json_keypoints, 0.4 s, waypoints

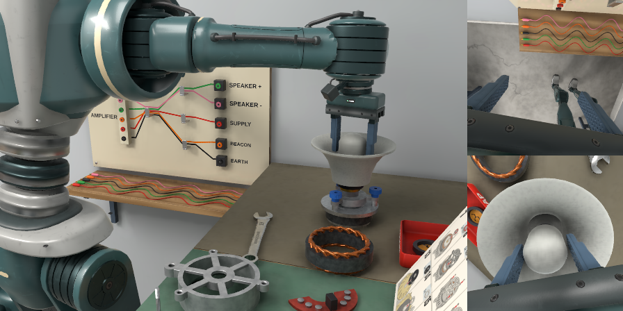R 443 -439 167, 0 -1 -100, 10 99 0, 66. L 443 372 251, 0 0 -100, 0 -100 0, 110. Base. Camera -543 -737 481, 81 49 -31, 51 -86 -2
{"right": {"points": [442.4, -438.8, 286.7, 438.5, -482.1, 166.9, 447.2, -396.7, 166.5]}, "left": {"points": [442.6, 371.7, 370.5, 442.5, 306.7, 250.5, 442.5, 436.7, 250.5]}, "base": [0.0, 0.0, 0.000]}

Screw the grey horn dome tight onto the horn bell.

{"right": {"points": [441.2, -439.1, 286.7, 423.8, -471.5, 166.7, 460.7, -407.5, 166.8]}, "left": {"points": [442.4, 371.8, 370.9, 442.4, 306.8, 250.9, 442.4, 436.8, 250.9]}, "base": [0.0, 0.1, 0.000]}
